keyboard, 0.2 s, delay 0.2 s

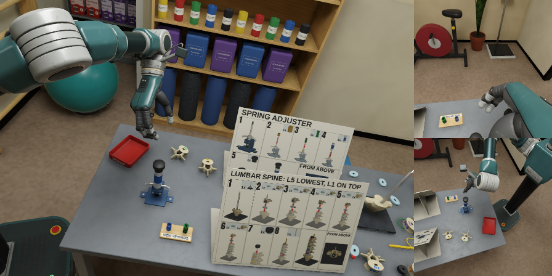R -40 526 592, 44 88 -18, -53 10 -84, 57, tips 15 11 124, 24 82 126, 6 83 125, -10 40 66, -21 39 60. Base. Camera 846, 11 67 73, 99 -16 0

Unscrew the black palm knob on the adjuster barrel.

> a2 f31 s2 i4 e2 j10 x2
